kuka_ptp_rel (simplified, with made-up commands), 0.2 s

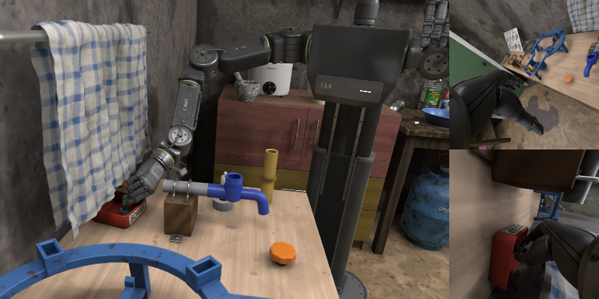R joints 75 48 -117 71 -9 -28 54, 666 -387 891, 52 -61 -61, 76 65 0, 5, tips 13 27 104, 13 52 105, 5 38 53, -9 36 47, -19 36 42. L joints -10 135 46 124 110 -66 64, 411 167 1307, 0 0 -100, -100 0 0, 81, tips 13 10 103, 18 -89 104, 3 -89 105, -11 -90 102, -24 -88 86. Torso joints 800. Base. Camera 1178 146 1315, -82 -43 -36, -49 87 6

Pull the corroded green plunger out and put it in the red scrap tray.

R: PTP_REL {A1 0.86, A2 0.55, A3 -0.66, A4 1.64, A5 0.58, A6 -0.87, A7 -0.37}
R: GRIP(9.0)
R: SET_thumb({thumb_x -0.5, thumb_y -3.1, thumb_z 0.1})
R: SET_index({index_x -0.1, index_y 4.6, index_z 0.3})
L: PTP_REL {A1 0.05, A2 -0.03, A3 0.01, A4 0.06, A5 0.01, A6 -0.02, A7 0.03}
